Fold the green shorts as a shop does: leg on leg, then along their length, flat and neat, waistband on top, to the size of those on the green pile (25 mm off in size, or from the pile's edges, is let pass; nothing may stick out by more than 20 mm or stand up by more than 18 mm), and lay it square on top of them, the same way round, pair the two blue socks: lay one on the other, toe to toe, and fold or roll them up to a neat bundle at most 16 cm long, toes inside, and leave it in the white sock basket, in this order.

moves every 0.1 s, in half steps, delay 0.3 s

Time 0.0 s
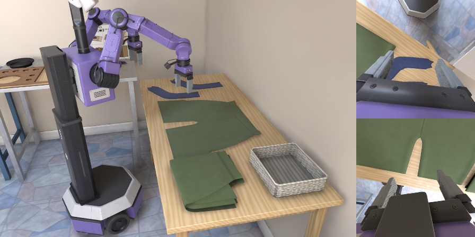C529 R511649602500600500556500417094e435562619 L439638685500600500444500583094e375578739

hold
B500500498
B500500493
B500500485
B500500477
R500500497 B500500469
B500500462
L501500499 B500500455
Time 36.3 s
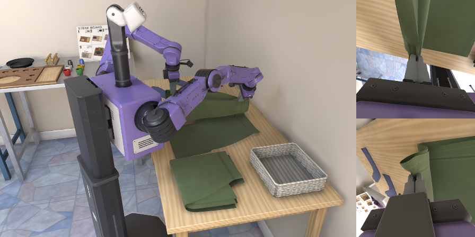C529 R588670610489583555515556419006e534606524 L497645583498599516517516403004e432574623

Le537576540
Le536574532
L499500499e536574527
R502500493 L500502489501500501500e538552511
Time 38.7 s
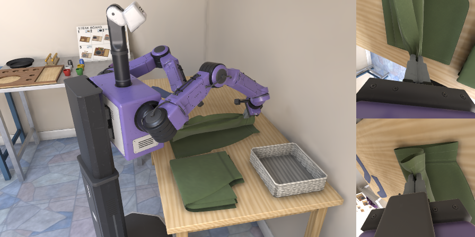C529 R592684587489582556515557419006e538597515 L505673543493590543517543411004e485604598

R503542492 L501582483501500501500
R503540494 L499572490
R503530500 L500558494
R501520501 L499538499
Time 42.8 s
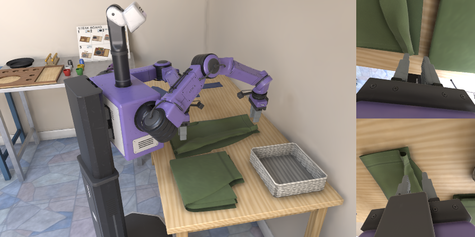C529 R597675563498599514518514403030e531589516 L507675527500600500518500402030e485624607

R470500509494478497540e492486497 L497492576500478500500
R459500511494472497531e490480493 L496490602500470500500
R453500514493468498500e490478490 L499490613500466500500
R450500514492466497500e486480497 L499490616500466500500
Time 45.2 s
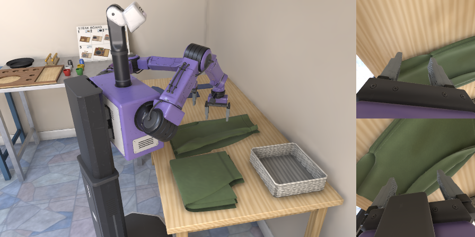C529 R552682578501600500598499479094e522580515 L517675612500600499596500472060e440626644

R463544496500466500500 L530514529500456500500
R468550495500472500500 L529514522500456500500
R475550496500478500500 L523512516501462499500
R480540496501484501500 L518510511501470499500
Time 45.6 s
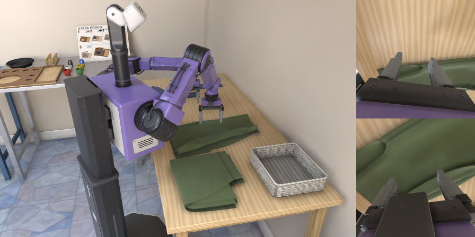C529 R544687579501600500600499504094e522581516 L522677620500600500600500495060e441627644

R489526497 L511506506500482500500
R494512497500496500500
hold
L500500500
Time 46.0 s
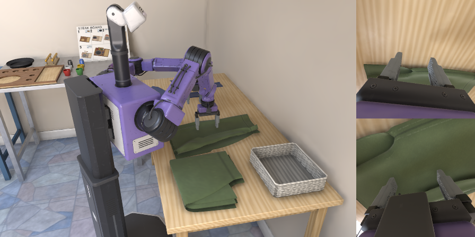C529 R540695578501600500599499517094e523583519 L526679623500600500599500516060e444629643

R501498501500500500500
hold
R500502497
R502506490
R504510480
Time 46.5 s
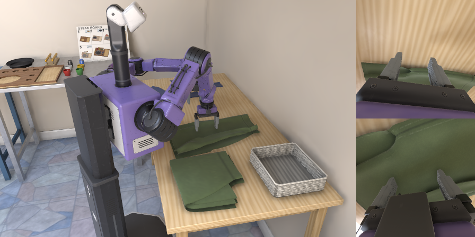C529 R540696578501600500598499518094e523584519 L526679623500600500598500518060e445629642

R507514469
R507514461500500503500
R506510456
R506504456
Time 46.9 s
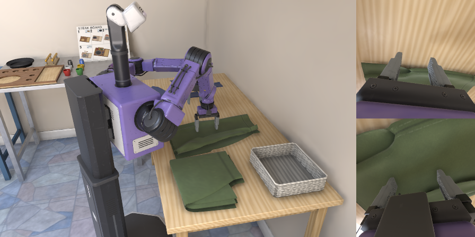C529 R540697577501600500598499518094e523584519 L526679623500600500598500518060e445629642

R507500455
R507500455
R509500454
R507500452
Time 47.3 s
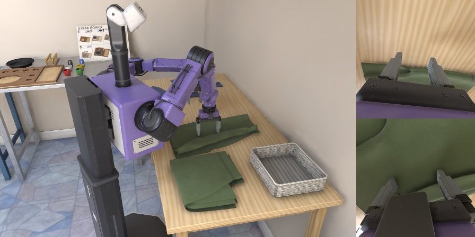C529 R541699570499600500598500518094e525582516 L526679623500600500598500518060e445629642

R507500452
R506500454
R506500454
R507500452
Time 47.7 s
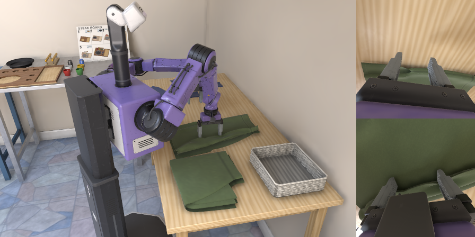C529 R543699563500600500598500518094e526579511 L526679623500600500598500518060e445629642

R509500454
R509500454
R507500452
R506498454
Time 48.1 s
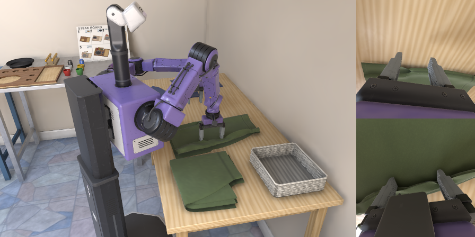C529 R544699555499600500598500518094e527577507 L526679623500600500598500518060e445629642

R509494454
R507494455
R507492455
R507490455
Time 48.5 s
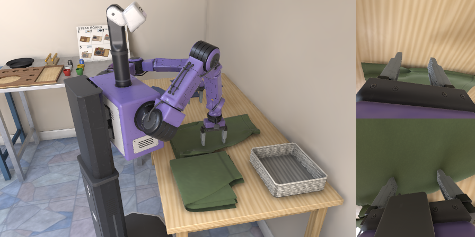C529 R546699547499600500598501518094e528575503 L526679623500600500598500518060e445629642

R506488454
R507482455
R507478458
R505472468
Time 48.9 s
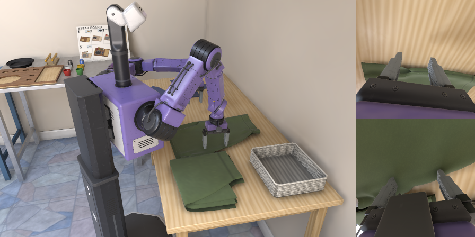C529 R547698540499600500598501518094e529572498 L526679623500600500598500518060e445629642

R504468480
R500464494
R499458501
R497458506
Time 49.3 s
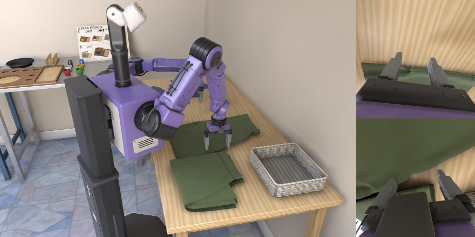C529 R548694533499600500598501518094e528569491 L526679623500600500598500518060e445629642

R500462506
R500472506
hold
hold
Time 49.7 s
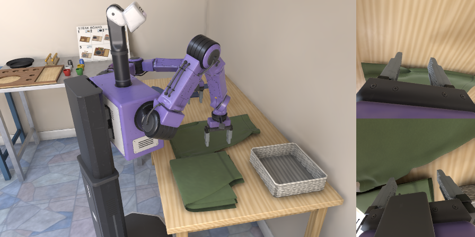C529 R548688532500600500598500518094e525566487 L526679623500600500598500518060e445629642

hold
hold
R497500506500500500495 L505500485501500499495
R497500514 L510502466
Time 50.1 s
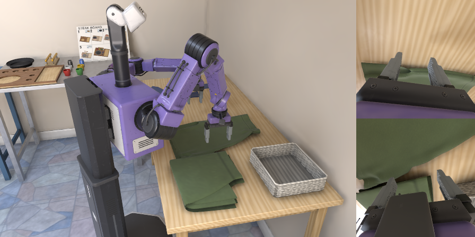C529 R548684533499600500598501518094e524565485 L526679623500600500598500518060e445629642

R496504523500500500495 L518506443e529516487
R496506528500500500495 L522510427
R493510531500500500495 L524516420
R493514531501500499495 L524522420
R493516531501500499495 L521526426
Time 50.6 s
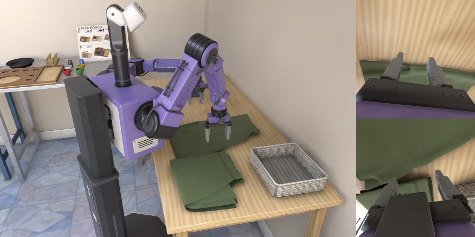C529 R548684535499600500598501518087e524565486 L528680619501600500598499518055e447630642

R493520528501500499495 L518530431
R493522528500500500495 L516534438
R495526527500500500495 L516538444
R495532524500498500495 L515546448
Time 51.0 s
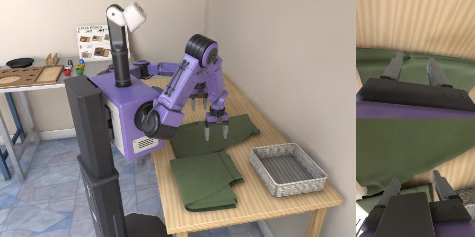C529 R547686540500600500598500518077e524567491 L532683606500600500598499518055e455633638

R495540521500500500495 L513552455
R497542517500500500495 L510552464
R497538511500500500495 L507544475
R498524507501500499495 L503528486
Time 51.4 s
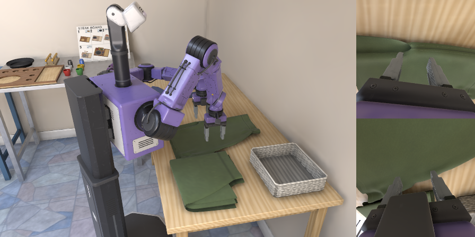C529 R546691544500600500598500518067e525569497 L535689596500600500598500518055e460637634

R500512503501500499496 L500514494500500500500
hold
R499500499 L500500500
hold
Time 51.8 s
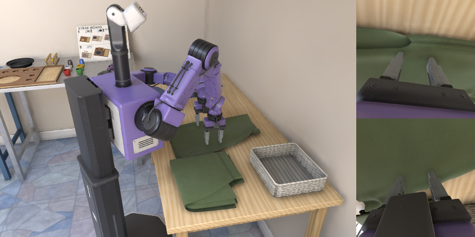C529 R545697547500600500598500518057e527573502 L536697591500600500598500518055e463641631

hold
R500500500 L500500500
R500504500 L500504500
R500506500 L500508500
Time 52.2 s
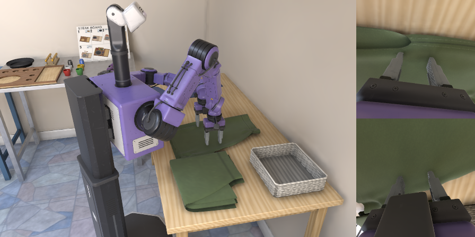C529 R545697547500600500598500518055e527573502 L537697591500600500598500518055e463641631

R500508500 L500510500
R500508500 L500510500
R500508500 L500510500
R500508500 L500510500
R500508500 L499510499
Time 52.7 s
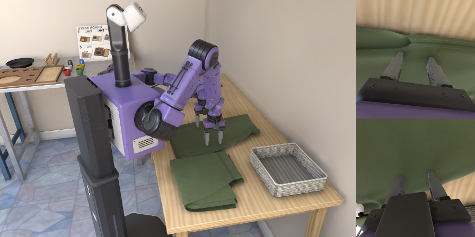C529 R545698547500600500598500518055e527574503 L537698591500600500598500518055e463642631

R500508500 L499510499
R500508500 L499510499
R500508500 L500510500
R500508500
